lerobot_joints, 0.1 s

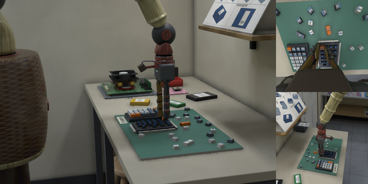R joints 5 38 32 84 0 25 -3, 608 -54 55, 0 0 -100, -5 -100 0, 20. Torso joints 373. Base. Camera 131 -1502 483, 25 94 -23, 96 -26 -3
{"j1.pos": 5.5, "j2.pos": 38.4, "j3.pos": 32.4, "j4.pos": 84.5, "j5.pos": 0.1, "j6.pos": 24.5, "j7.pos": -2.6, "grip.pos": 15, "t1.pos": 373.3, "forward.pos": 0.0, "left.pos": 0.0, "turn_left.pos": 0.0}

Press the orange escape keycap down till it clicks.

{"j1.pos": 5.4, "j2.pos": 38.1, "j3.pos": 32.3, "j4.pos": 84.7, "j5.pos": 0.1, "j6.pos": 24.7, "j7.pos": -2.6, "grip.pos": 15, "t1.pos": 373.3, "forward.pos": 0.0, "left.pos": 0.0, "turn_left.pos": 0.0}
